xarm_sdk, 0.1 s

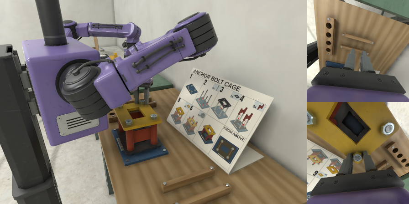R 348 26 162, 0 0 -100, -68 74 0, 34. L 460 306 212, 0 0 -100, 100 -9 0, 20. Base. Camera -34 -681 538, 48 77 -43, 84 -53 -1
right.set_servo_cartesian([347.9, 26.1, 162.1, -179.9, 0.2, -137.4])
right.set_gripper_position(309)
left.set_servo_cartesian([459.5, 306.2, 212.3, -180.0, 0.1, 84.6])
left.set_gripper_position(182)
base.move(0.0, 0.0, 0.0)

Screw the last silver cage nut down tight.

right.set_servo_cartesian([348.1, 26.3, 162.9, -179.9, 0.1, -154.6])
right.set_gripper_position(2)
base.move(0.1, 0.0, 0.0)
